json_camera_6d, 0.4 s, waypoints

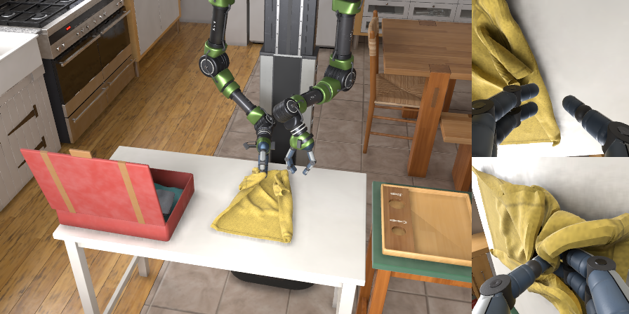R 107 67 2034, -6 98 -21, 9 21 97, 0, tips 0 -4 145, 12 3 146, -12 4 148. L 240 48 1905, -4 93 38, 92 18 -36, 26, tips 0 22 146, 12 -21 147, -12 -21 146. Base. Camera 1232, -1 -83 -56
{"right": {"position": [0.107, 0.067, 2.034], "rotation": [-0.995, -0.038, 0.097, 0.087, 0.211, 0.974], "gripper": 0.000, "thumb": [0.000, -0.004, 0.145], "index": [0.012, 0.003, 0.146], "middle": [-0.012, 0.004, 0.148]}, "left": {"position": [0.240, 0.048, 1.905], "rotation": [0.400, -0.332, 0.854, 0.916, 0.181, -0.358], "gripper": 0.026, "thumb": [0.000, 0.022, 0.146], "index": [0.012, -0.021, 0.147], "middle": [-0.012, -0.021, 0.146]}, "base": [0.000, 0.000, 0.000]}

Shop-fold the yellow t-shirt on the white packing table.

{"right": {"position": [0.108, 0.068, 2.034], "rotation": [-0.995, -0.045, 0.091, 0.080, 0.202, 0.976], "gripper": 0.000, "thumb": [0.000, 0.026, 0.125], "index": [0.012, -0.020, 0.132], "middle": [-0.012, -0.024, 0.131]}, "left": {"position": [0.237, 0.050, 1.900], "rotation": [0.327, -0.313, 0.892, 0.944, 0.162, -0.289], "gripper": 0.044, "thumb": [0.000, 0.031, 0.146], "index": [0.012, -0.030, 0.147], "middle": [-0.012, -0.030, 0.146]}, "base": [0.000, 0.000, -0.001]}
